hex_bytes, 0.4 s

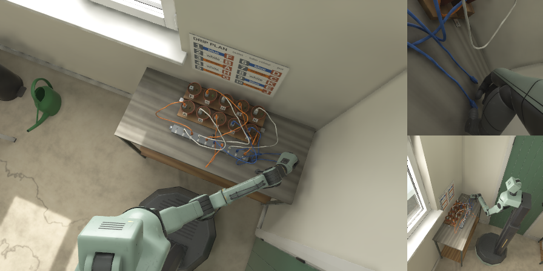R 436 1511 212, 44 87 -20, 42 0 91, 13, tips 22 34 129, 24 79 131, 8 52 89, -13 48 80. Base. Camera 1519, 0 97 24, 100 0 0

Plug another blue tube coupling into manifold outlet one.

83F80387080480E7F7E45800800800800800800800800800800800800800800800
